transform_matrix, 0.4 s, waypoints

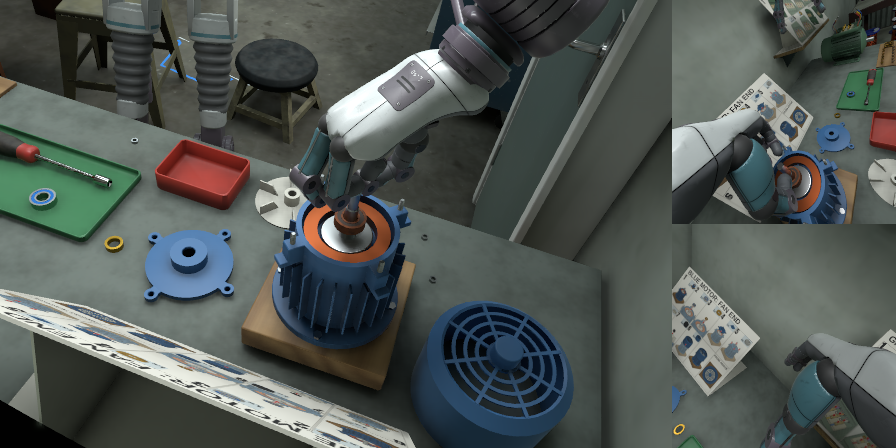R 682 -70 364, 0 0 -100, 100 0 0, 119, tips 21 -14 152, 30 130 154, 6 130 155. L 690 381 221, -6 -4 -100, -55 84 0, 19, tips 24 -31 133, 25 -86 136, 9 -54 93. Base. Camera 1102 328 621, -68 6 -73, -4 99 12
right matrix: 0.000 1.000 0.000 0.682 1.000 0.000 0.000 -0.070 0.000 0.000 -1.000 0.364; gripper: 0.119; thumb: 0.021 -0.014 0.152; index: 0.030 0.130 0.154; middle: 0.006 0.130 0.155
left matrix: -0.835 -0.546 -0.065 0.690 -0.545 0.837 -0.037 0.381 0.074 0.005 -0.997 0.221; gripper: 0.019; thumb: 0.024 -0.031 0.133; index: 0.025 -0.086 0.136; middle: 0.009 -0.054 0.093
base: 0.000 0.000 0.000

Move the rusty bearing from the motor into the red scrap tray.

left matrix: -0.834 -0.548 -0.063 0.691 -0.547 0.836 -0.038 0.381 0.073 0.003 -0.997 0.182; index: 0.025 -0.086 0.135; middle: 0.009 -0.055 0.092
